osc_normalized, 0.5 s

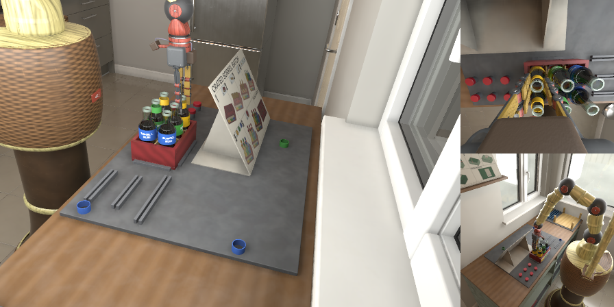R 489 2 170, 5 0 -100, -10 -100 0, 30. Base. Camera 747 -1034 649, -7 84 -53, 99 14 9

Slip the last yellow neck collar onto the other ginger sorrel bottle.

[0.000, 0.000, 0.000, 0.000, 0.000, 0.000, 0.31, 0.000, 0.000, 0.000]
